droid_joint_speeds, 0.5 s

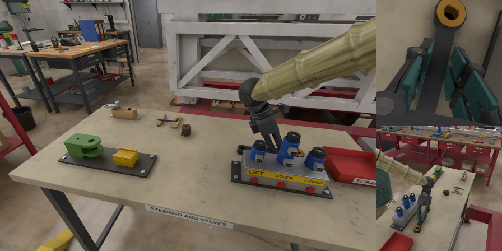R joints 140 3 42 102 120 74 137, 706 -14 918, 17 -48 -86, -94 -35 1, 26. Torso joints 455. Camera 130 41 1324, 75 38 -54, 46 -89 0

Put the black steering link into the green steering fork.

[0.07, 0.03, 0.08, 0.05, -0.07, -0.02, -0.18, 1.00, 0.000]
